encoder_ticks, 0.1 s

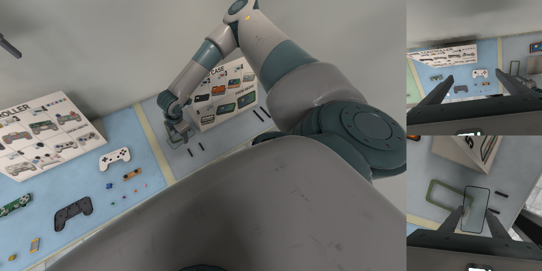R joints 88 26 -120 124 -110 66 2, 436 -99 70, 0 0 -100, -98 -18 0, 69. L joints 101 34 -72 72 91 -115 40, 697 284 468, 0 0 -100, 0 -100 0, 128. Torso joints 796. Base. Head -32 63. Camera 111 -32 698, 38 -24 -89, -52 -85 0
3052,2341,678,3454,797,2794,2073,69,3192,2433,1225,2866,3086,740,2499,128,796,0,0,2048,1689,2766

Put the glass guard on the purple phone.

3055,2326,695,3377,842,2780,2013,66,3192,2433,1225,2866,3086,740,2499,128,796,0,0,2048,1690,2765
